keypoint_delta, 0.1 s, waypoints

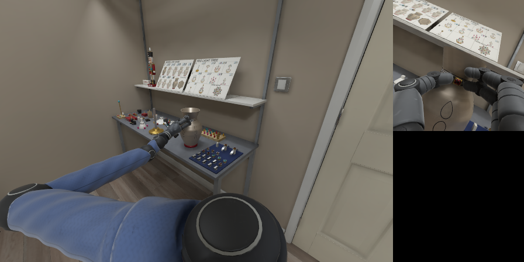R -73 314 968, 52 -27 81, 72 -38 -59, 20, tips 0 -22 158, 15 21 160, -15 20 160. Base. Head -72 22. Camera 1285, 0 38 92, 100 0 0

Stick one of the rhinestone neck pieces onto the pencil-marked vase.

R496504498499501502505497496t500499500i500499499m500500500 B500500500 E505501
